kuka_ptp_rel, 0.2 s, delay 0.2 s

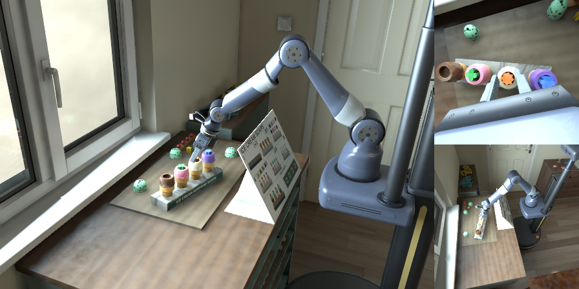R joints -12 52 77 -6 27 12, 655 116 143, 42 4 -91, 9 -100 0, 37. Torso joints 575. Base. Camera 34 1418 900, 34 -83 -44, -92 -39 2

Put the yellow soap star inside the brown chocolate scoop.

PTP_REL {A1 0.15, A2 -1.11, A3 -0.02, A4 0.37, A5 1.10, A6 -0.52}
GRIP(38.6)
